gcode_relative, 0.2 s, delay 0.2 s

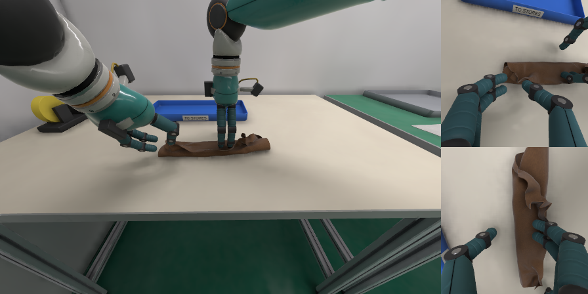R 539 -9 28, 1 1 -100, -100 -7 -1, 60, tips 0 -39 146, 12 38 146, -12 38 147. L 465 130 54, 56 -14 -82, -1 -99 16, 24, tips 0 21 145, 12 -20 146, -12 -20 147. Base. Head 0 34. Camera 195 0 223, 83 0 -56, 0 -100 0

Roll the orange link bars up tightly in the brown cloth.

T1 G91 G1 X0.0 Y0.0 Z0.0 A0.0 B0.0 C0.0 S60.5
T2 G91 G1 X9.6 Y7.5 Z11.8 A0.4 B7.0 C-1.3 S24.7
